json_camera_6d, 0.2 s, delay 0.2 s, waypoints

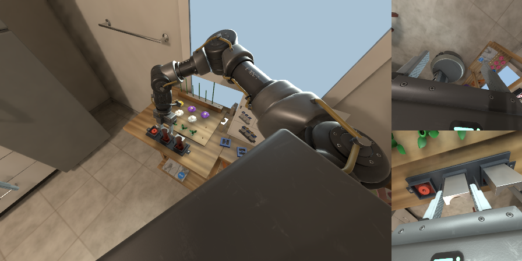R -159 -3 702, -9 70 71, 85 43 -32, 55. L -605 232 386, 0 59 81, 24 -78 57, 110. Base. Head -34 54. Camera 651, 0 -59 -81
{"right": {"position": [-0.159, -0.003, 0.702], "rotation": [0.525, -0.571, 0.632, 0.847, 0.428, -0.317], "gripper": 0.055}, "left": {"position": [-0.605, 0.232, 0.386], "rotation": [-0.971, -0.195, 0.137, 0.238, -0.784, 0.573], "gripper": 0.110}, "base": [0.000, 0.000, 0.000], "head": [-0.589, 0.940]}

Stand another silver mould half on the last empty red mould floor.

{"right": {"position": [-0.159, -0.003, 0.702], "rotation": [0.524, -0.571, 0.632, 0.847, 0.428, -0.316], "gripper": 0.055}, "left": {"position": [-0.605, 0.232, 0.385], "rotation": [-0.971, -0.195, 0.137, 0.238, -0.784, 0.573], "gripper": 0.110}, "base": [0.000, 0.000, 0.001], "head": [-0.588, 0.940]}
